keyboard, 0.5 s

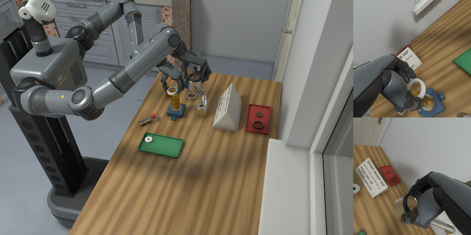R 44 715 951, 2 100 -9, 99 -1 13, 43, tips 17 15 124, 26 74 125, 6 74 125, -14 43 57. L -50 902 1119, 1 100 0, -96 1 29, 45, tips 16 -11 124, 26 -72 125, 6 -72 125, -13 -42 57. Base. Camera 1077, -3 70 72, 100 4 0

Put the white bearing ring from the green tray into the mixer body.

R> x15 L> d7 f21 w25 x14
